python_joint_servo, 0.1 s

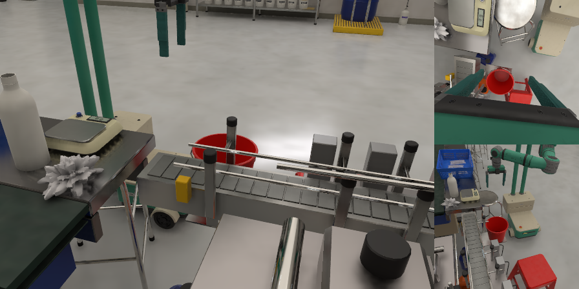R joints 20 96 86 109 83 91 48, 231 -514 483, -1 -1 -100, -4 100 -1, 128. Camera 657 -1477 754, -25 83 -50, 96 29 1
arm.servo_j([0.357, 1.671, 1.494, 1.902, 1.449, 1.591, 0.837])
arm.gripper.move(0.128)

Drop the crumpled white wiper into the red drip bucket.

arm.servo_j([0.373, 1.647, 1.488, 1.857, 1.461, 1.544, 0.743])
